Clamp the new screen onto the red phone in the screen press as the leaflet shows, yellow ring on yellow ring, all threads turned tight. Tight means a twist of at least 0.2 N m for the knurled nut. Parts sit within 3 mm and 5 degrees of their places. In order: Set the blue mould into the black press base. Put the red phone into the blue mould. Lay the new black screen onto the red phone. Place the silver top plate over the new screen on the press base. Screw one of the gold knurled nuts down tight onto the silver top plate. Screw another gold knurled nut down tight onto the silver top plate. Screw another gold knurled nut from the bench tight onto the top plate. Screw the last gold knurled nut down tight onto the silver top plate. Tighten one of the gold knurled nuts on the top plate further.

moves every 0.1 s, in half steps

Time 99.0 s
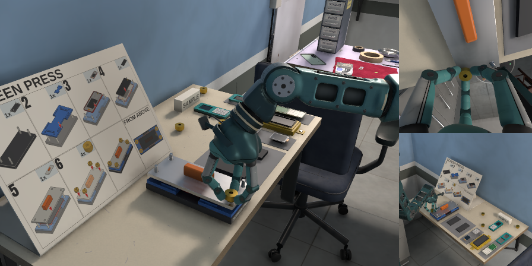C529 R520620408500600499598501518022t500480652i517510652m484509652e603560406

Ri491494496m508495496
R500498500i491493496m508494496
R500498500502496501500t500504498i495496497m505497497
R500500500502492499500t500501500i499500500m501500500
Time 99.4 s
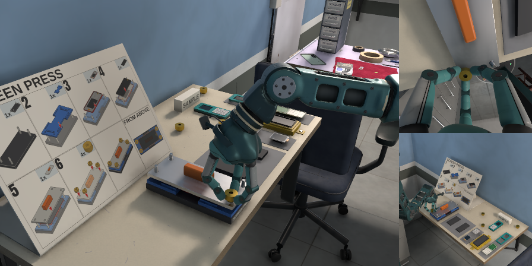C529 R520620408499600500599501517022t500481652i517510652m484509652e603560406

R500500500501470498500t500499500i501500500m499500500
R500500500501436498500t500499500i501501500m499501500
R502502501500406500500t500498500i502501500m498501500
R500502500500388500500
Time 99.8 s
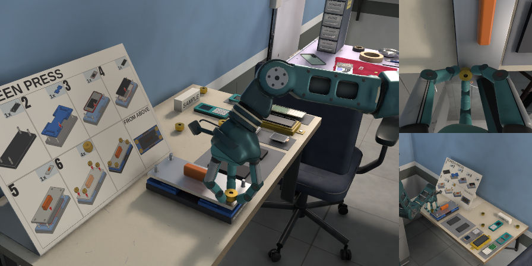C529 R520620408500600501584499555026t500478652i519511652m482510652e600559408

R499500502500380500500t500498500
R498500501500376500500t500500499
R498500501498374499500t500499500m498501500
R498500501498374499500i501500500
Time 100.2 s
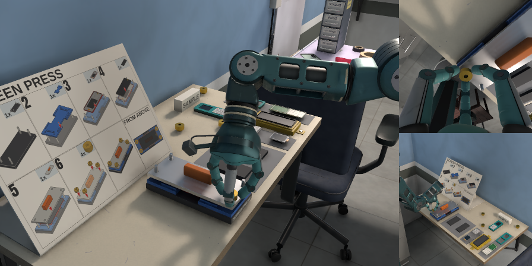C529 R520620408500600501512499599029t500477652i520511652m481511652e586553412

R500498500500374500500m498501500
R501498498501374498500
R501498498501374498500t500499500
R499498498500374500500
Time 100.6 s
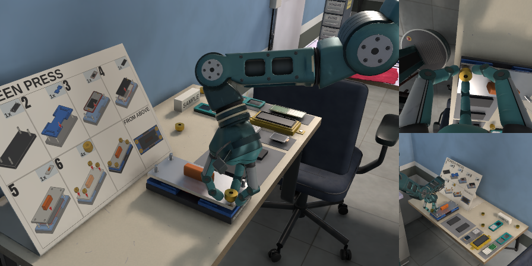C529 R520620408500600500439500579031t500477652i520512652m479512652e570542412

R501500498500374500500
R501500498502374501500i501500500
R501500498502374501500
R501500498500376500500
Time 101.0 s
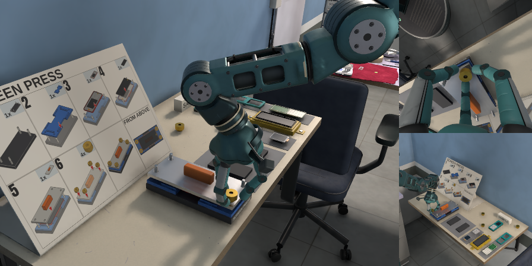C529 R520620408499600500400499490032t500476652i521512652m479512652e564537405

R500500500501374498500
R500500500502374501500
R500500500502374501500
R502500499502376501500
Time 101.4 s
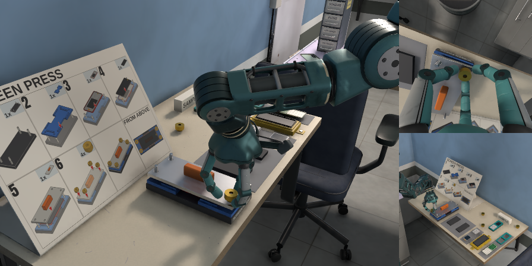C529 R519620408500600499445499416032t500476652i521512652m479512652e574545399

R502500501502376501500
R504500501502374501500
R502500501500374500500
R502500501500374500500
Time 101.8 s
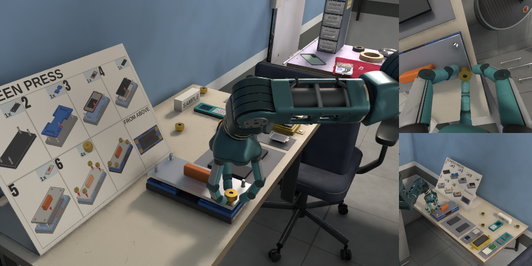C529 R520620408501600500531500405032t500476652i521512652m479512652e590555400

R502500501499376502500
R502502501499384502500
R500500500499390502500
R499500502499420502500
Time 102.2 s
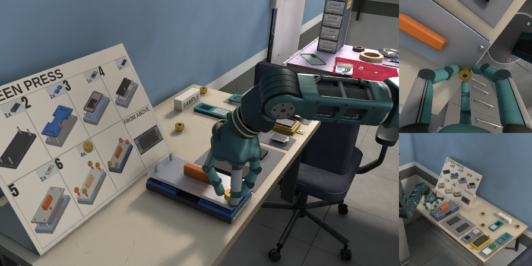C529 R520620408501600500591499459032t500476652i521512652m479512652e601560403

R499500504501462502500
hold
hold
hold
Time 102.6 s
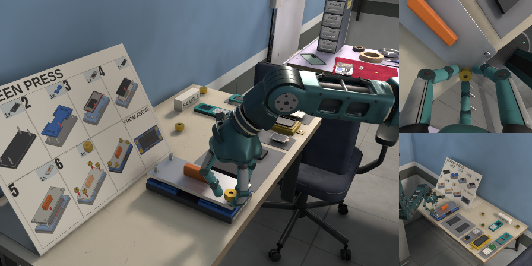C529 R520620408499600500597501475032t500476652i521512652m479512652e603560404

hold
hold
R502500501
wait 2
Ri499500500
Rt500504500i496497500m504498500
R500500500500502500500
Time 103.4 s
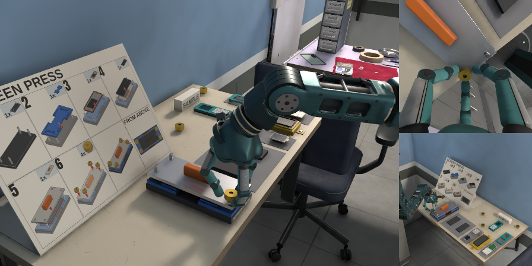C529 R520620408500600500597500475031t500476652i520512653m480512652e603560404

R500500500500512500500t500504500m504498500
R501500498500526500500t500502499i497498498m503498498
R502500499498558499500t500505498i493496497m506496497
R502500501499588498500t500507496i491495495m508495495
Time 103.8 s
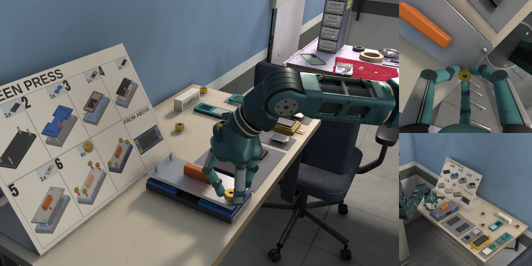C529 R520620408500600500593500462024t500479652i517510652m483510652e602560403

R500500500501610498500t500506498i494497498m505497498
R500500500500620500500t500506497i494497497m506497497
R500500500500624500500t500507497i494496497m507496497
R500500500500624500500t500508497i492495496m508495496
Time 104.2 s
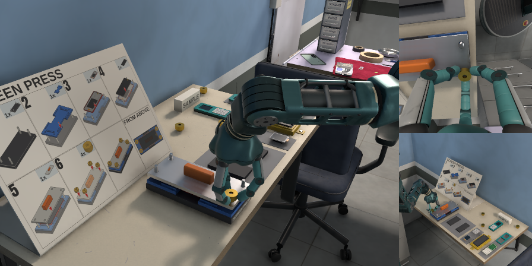C529 R520620408500600499529499404022t500479652i516509652m484509651e590556400

R500500500501626498500
R502498501501626498500i492495496m508495496
R502498501501624498500m508495496
R502500501501624498500i492495496m508495496
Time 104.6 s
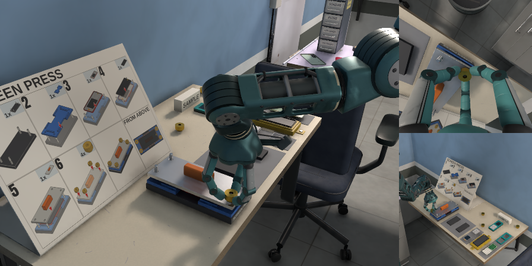C529 R520620408499600500444500417022t500480652i516509651m484509651e574546399

R502498501498624499500
R504498501498624499500
R504498501498624499500
R504498501501626498500
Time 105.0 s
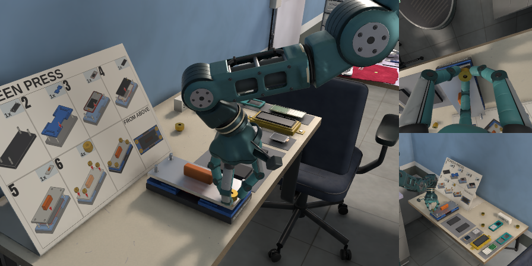C529 R520620408499600500400499491022t500480652i516509652m483510651e563537405

R504498501500626500500
R504500501498624499500
R504500501498624501500
R504498499499624502500
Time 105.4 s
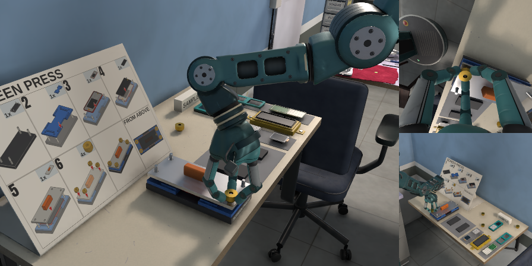C529 R520620408500600500430500571022t500480652i516509652m484509651e569542412

R502498499499626502500
R502500499499626502500
R502500499499626502500
R502498499499626502500
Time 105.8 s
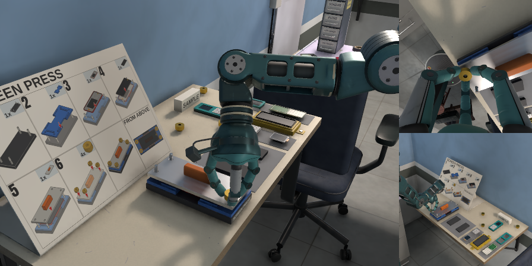C529 R520620408501600500511500599022t500480652i517510652m484509651e585553412

R502498499499626502500
R502498499501626502500
R502498499501620502500
R502498499503612503500
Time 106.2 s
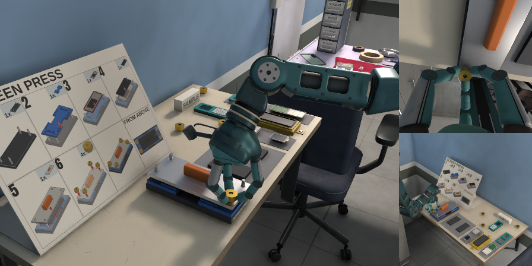C529 R520620408502600499583499555022t500480652i517510652m484509651e599559408

R501498498503590503500i491493495m506496497
R501498498503550505500
hold
R500498500501502502500i491493495m506496497
